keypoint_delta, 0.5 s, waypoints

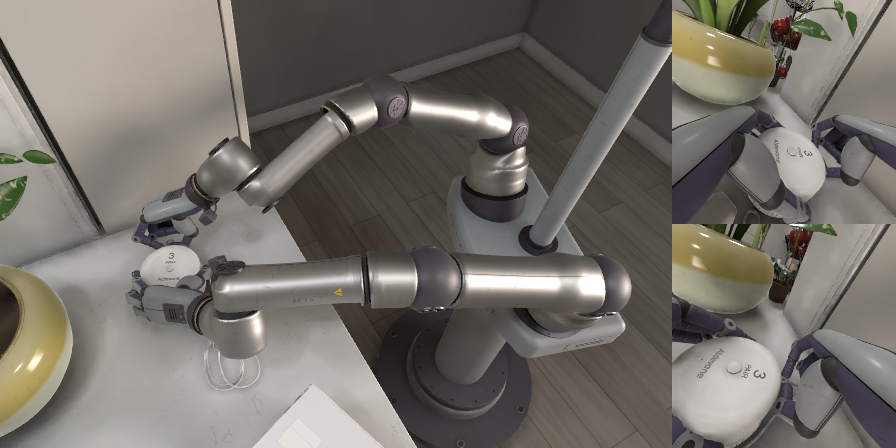R -303 827 561, -13 96 -25, -99 -10 12, 0, tips 17 40 113, 24 61 114, 6 32 78, -11 28 70. L -274 807 496, -17 57 80, 98 -1 22, 104, tips 15 9 136, 28 -114 137, 5 -110 139, -17 -108 134. Camera 852, 3 79 61, 100 -3 0

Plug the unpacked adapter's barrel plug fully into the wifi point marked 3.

R500500496505501499496500500t502508496i499493495m500499499r500500500 L500500500487501497515502504t502481504i506512503m499511500r495502500
